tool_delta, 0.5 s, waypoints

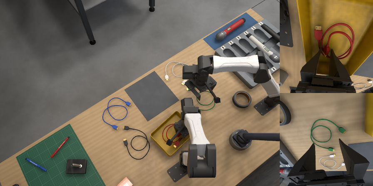R 292 1140 526, 9 100 2, -82 8 -57, 75. L 150 1216 338, 4 100 2, -62 1 78, 29. Camera 2045, -4 90 43, 100 4 0

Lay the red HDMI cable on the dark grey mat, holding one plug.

L500500504500500501471
